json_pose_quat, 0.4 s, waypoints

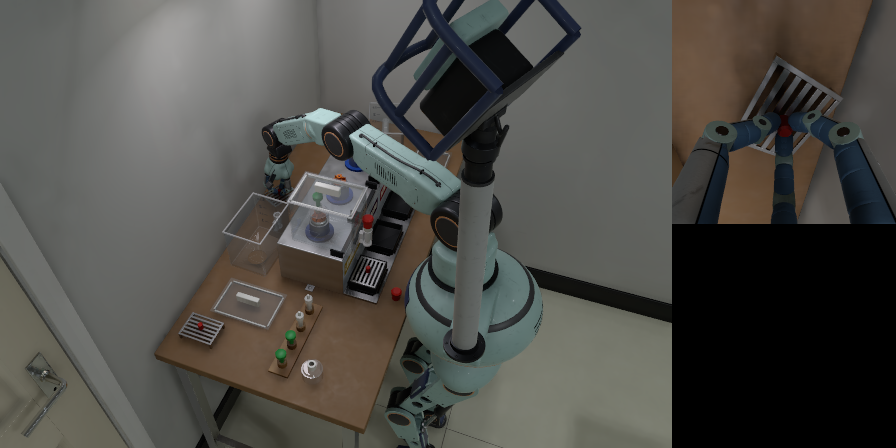R 625 -310 767, 9 -5 -99, 91 -41 10, 9, tips 0 -12 146, 11 7 147, -10 6 147. Base. Camera -87 936 2078, 26 -64 -72, -93 -36 -2
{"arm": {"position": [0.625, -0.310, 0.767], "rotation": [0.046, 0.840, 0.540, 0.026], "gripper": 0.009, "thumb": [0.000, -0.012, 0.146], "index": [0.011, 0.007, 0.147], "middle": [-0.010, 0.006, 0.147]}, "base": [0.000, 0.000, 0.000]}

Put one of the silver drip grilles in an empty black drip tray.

{"arm": {"position": [0.601, -0.309, 0.851], "rotation": [0.047, 0.833, 0.550, 0.027], "gripper": 0.000, "thumb": [0.000, 0.000, 0.140], "index": [-0.005, -0.003, 0.137], "middle": [0.004, -0.002, 0.138]}}
